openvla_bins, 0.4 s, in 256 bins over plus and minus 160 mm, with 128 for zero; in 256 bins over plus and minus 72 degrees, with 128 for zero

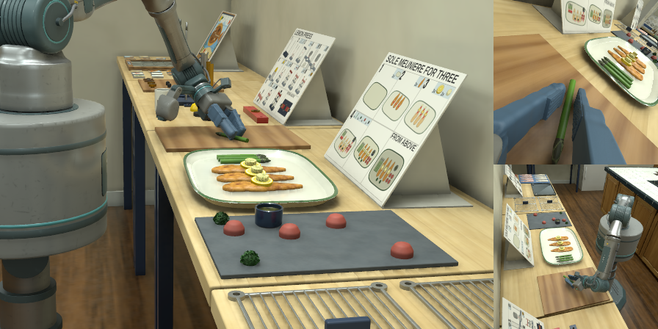R -35 -83 1950, 52 68 -51, -70 0 -72, 18. Base. Camera 430, 3 -97 -25

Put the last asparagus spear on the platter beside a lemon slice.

128 128 129 129 128 128 20 128 128 128
